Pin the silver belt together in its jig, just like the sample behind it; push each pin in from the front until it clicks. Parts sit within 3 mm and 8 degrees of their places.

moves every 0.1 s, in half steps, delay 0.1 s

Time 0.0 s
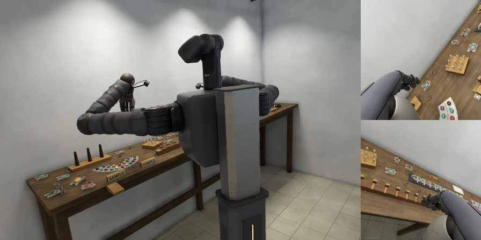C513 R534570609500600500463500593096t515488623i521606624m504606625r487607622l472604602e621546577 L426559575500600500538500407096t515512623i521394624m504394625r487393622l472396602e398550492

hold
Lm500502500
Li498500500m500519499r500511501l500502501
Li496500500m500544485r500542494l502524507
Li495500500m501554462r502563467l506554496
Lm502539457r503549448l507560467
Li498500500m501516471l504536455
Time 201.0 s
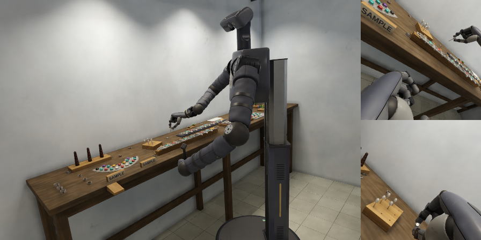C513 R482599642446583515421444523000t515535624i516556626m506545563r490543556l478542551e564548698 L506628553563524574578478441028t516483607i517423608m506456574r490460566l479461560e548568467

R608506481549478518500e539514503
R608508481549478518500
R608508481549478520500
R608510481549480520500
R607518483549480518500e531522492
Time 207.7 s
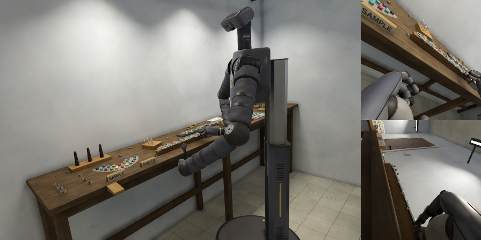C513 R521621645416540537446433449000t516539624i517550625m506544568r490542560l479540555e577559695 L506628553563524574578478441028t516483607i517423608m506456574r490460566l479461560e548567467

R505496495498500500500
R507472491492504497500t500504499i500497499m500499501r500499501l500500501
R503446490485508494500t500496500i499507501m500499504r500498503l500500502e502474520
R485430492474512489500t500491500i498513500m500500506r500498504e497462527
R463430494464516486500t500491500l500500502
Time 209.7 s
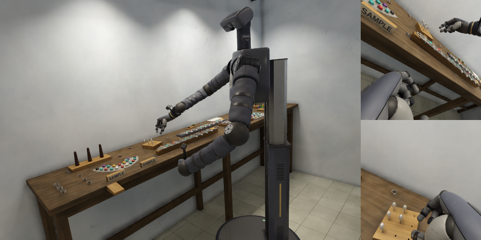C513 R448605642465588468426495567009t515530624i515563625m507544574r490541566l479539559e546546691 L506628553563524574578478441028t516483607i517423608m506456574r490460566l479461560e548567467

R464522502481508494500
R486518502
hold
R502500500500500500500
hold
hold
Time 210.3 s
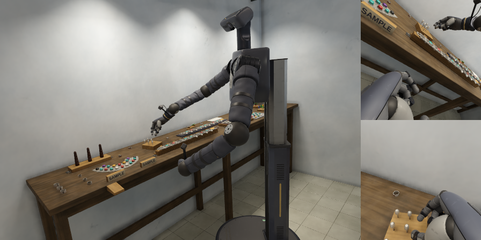C513 R445608642465586463427500569009t515530624i515563625m507544574r490541566l479539559e543548688 L506628553563524574578478441028t516483607i517423608m506456574r490460566l479461560e548567467

R487510492502500496500
R478520483501500494500
R477522479502500496500
R484522484502500498500
R491520491500500498500
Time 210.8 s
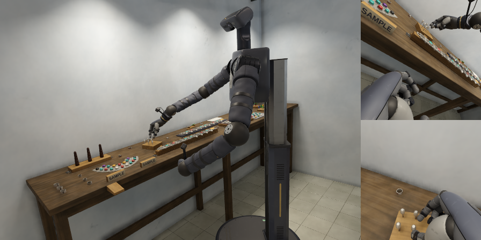C513 R440613638468588464427502569009t515530624i515563625m507544574r490541566l479539559e539550682 L506628553563524574578478441028t516483607i517423608m506456574r490460566l479461560e548567467

R498518496t500504500i500496500
R500512498t500505500i500495500
R500506500i501494500
Rt500504500i501494500
R500500500t500504500i501494500
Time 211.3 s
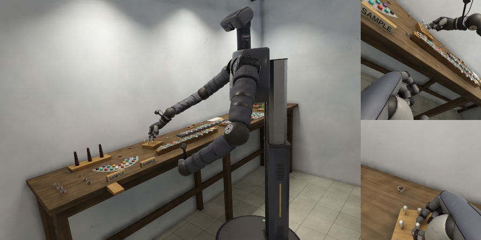C513 R440615638469588464427502569002t515534625i516557626m507544574r490541566l479539559e538551681 L506628553563524574578478441028t516483607i517423608m506456574r490460566l479461560e548567467

Rt500503499i500496499
Rt501507497i501492496m500499498r500500498l500500499
Rt501512495i502488494m500500497r500500497l500500497
Rt501513495m500500497r500500497l501500497
Ri502489496m500500497r500500497
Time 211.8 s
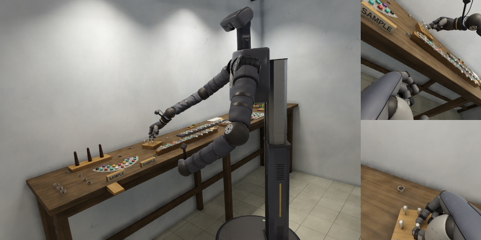C513 R440616638469588464427503569000t515535624i516556625m507544571r490540563l479539557e538551681 L506628553563524574578478441028t516483607i517423608m506456574r490460566l479461560e548567467

Rt502512496m500500497r500500497l501501498
R500496500m500500497r500500497l500500498
R498480500t502511497i502488496m500500497r500500497l500500498e495486507
R498460500m500500497r500501497l500500498e495478513
R502444500502500502500e498474518
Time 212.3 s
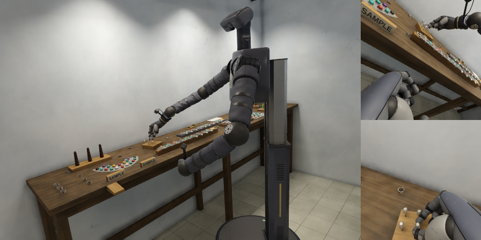C513 R440611638469588464427502569000t515535624i516556625m507544567r490540559l479540554e538549682 L506628553563524574578478441028t516483607i517423608m506456574r490460566l479461560e548567467

R512438497506498503500m500500497r500501498l500501498
R539446491521490508500
R565456486536484512500
R582476482542482517500m500501498r499501499l500501499
R590492481545480519500e531506520
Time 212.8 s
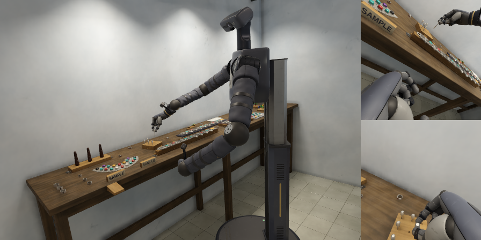C513 R454599635462591485421477557000t515535624i516556625m507545563r490542557l478541551e543545689 L506628553563524574578478441028t516483607i517423608m506456574r490460566l479461560e548568467

R592502481547478519500e528506517
R590504481549478518500
R590504481549480518500
R593504483547480519500
R593504483547478519500e522518501
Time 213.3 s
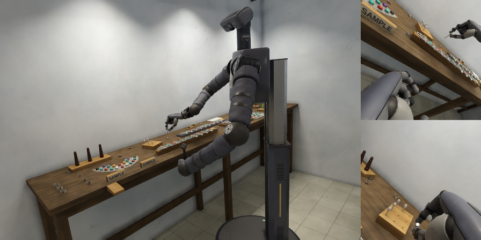C513 R476599632448584512420447528000t515535624i516556625m507545562r490542556l478541551e550549692 L506628553563524574578478441028t516483607i517423608m506456574r490460566l479461560e548567467

R593506483549478518500e518518498
R593506483549480520500e518522496
R593508483547480519500e519524494
R593508483547480519500e524526495
R591508485547480519500e540532497
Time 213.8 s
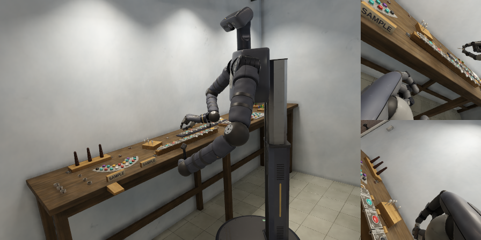C513 R503599628428560535432430480000t515535624i516556625m507545562r490542556l478541551e556555691 L506628553563524574578478441028t516483607i517423608m506456574r490460566l479461560e548568467

R591518485547478519500t503512496r500501499e556536497
R585532488545480519500e570538496
R567556490536484516500e561540487
R546576494526490511500e533538476
R524580495513494505500
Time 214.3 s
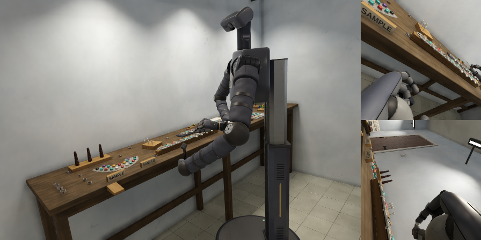C513 R520612626416537540446433449000t516536624i516556625m507545562r490543556l478542551e570565688 L506628553563524574578478441028t516483607i517423608m506456574r490460566l479461560e548567467

R506570499
R496550502
R495528507
R495514507
R493506509
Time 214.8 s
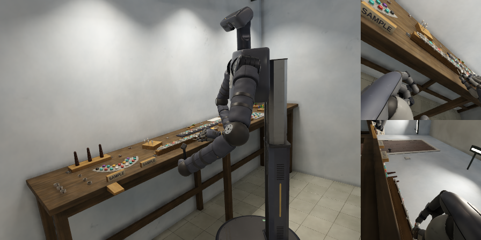C513 R520621627416537540446433449000t516536624i516556625m507545562r490543556l478542551e571569684 L506628553563524574578478441028t516483607i517423608m506456574r490460566l479461560e548567467

R491502509
R491500509
R495498505
hold
hold
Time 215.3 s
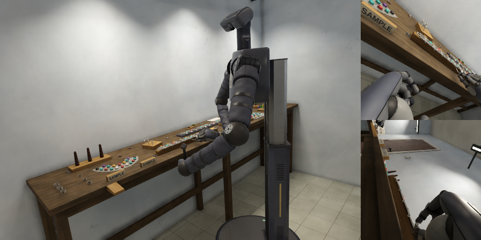C513 R518621628416537540446433449000t516536624i516556625m507545562r490543556l478542551e570568684 L506628553563524574578478441028t516483607i517423608m506456574r490460566l479461560e548567467

hold
R501500506502496502500
R501500510502490502500
R499500510502492502500
R495500507
R495500505
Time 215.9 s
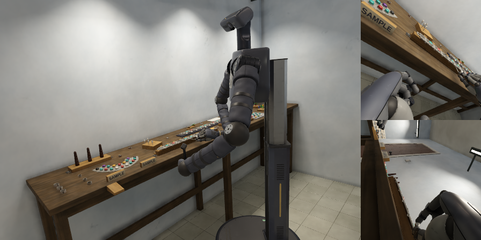C513 R517621630414536536449433445000t516536624i516556625m507545562r490543556l478542551e570566686 L506628553563524574578478441028t516483607i517423608m506456574r490460566l479461560e548567467

R493500507
R495500507
R495500507
hold
hold
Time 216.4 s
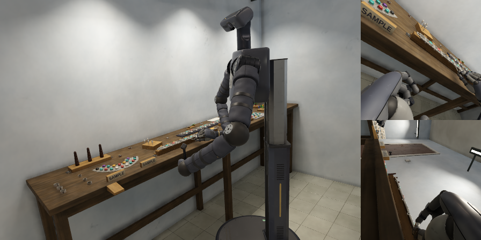C513 R516621631414536536449433445000t516536624i516556625m507545562r490543556l478542551e570566687 L506628553563524574578478441028t516483607i517423608m506456574r490460566l479461560e548567467

hold
R495498505
R489498511
R486500516e491490507
R486500514
